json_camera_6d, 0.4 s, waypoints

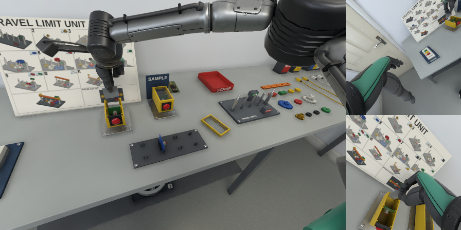R -206 -92 482, -12 67 73, -34 -72 61, 0, tips 15 38 124, 24 52 126, 7 54 125, -10 42 56, -22 42 51. L -482 77 -42, -9 74 67, 35 65 -67, 96, tips 15 12 123, 21 -106 124, 4 -106 125, -13 -107 122, -28 -104 102. Base. Head -21 28. Camera 390, 9 -74 -67
{"right": {"position": [-0.206, -0.092, 0.482], "rotation": [-0.934, 0.171, -0.314, -0.336, -0.720, 0.608], "gripper": 0.000, "thumb": [0.015, 0.038, 0.124], "index": [0.024, 0.052, 0.126], "middle": [0.007, 0.054, 0.125], "ring": [-0.010, 0.042, 0.056], "little": [-0.022, 0.042, 0.051]}, "left": {"position": [-0.482, 0.077, -0.042], "rotation": [0.932, -0.171, 0.318, 0.349, 0.654, -0.671], "gripper": 0.096, "thumb": [0.015, 0.012, 0.123], "index": [0.021, -0.106, 0.124], "middle": [0.004, -0.106, 0.125], "ring": [-0.013, -0.107, 0.122], "little": [-0.028, -0.104, 0.102]}, "base": [0.000, 0.000, 0.000], "head": [-0.370, 0.497]}

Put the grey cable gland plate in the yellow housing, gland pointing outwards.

{"right": {"position": [-0.207, -0.078, 0.495], "rotation": [-0.953, 0.097, -0.286, -0.267, -0.716, 0.645], "gripper": 0.000, "thumb": [0.016, 0.049, 0.120], "index": [0.022, 0.046, 0.123], "middle": [0.006, 0.048, 0.122], "ring": [-0.010, 0.043, 0.056], "little": [-0.022, 0.042, 0.051]}, "left": {"position": [-0.482, 0.077, -0.042], "rotation": [0.932, -0.171, 0.318, 0.349, 0.654, -0.671], "gripper": 0.096, "thumb": [0.015, 0.012, 0.123], "index": [0.021, -0.106, 0.124], "middle": [0.004, -0.106, 0.125], "ring": [-0.013, -0.107, 0.122], "little": [-0.028, -0.104, 0.102]}, "base": [0.000, 0.000, 0.000], "head": [-0.368, 0.496]}
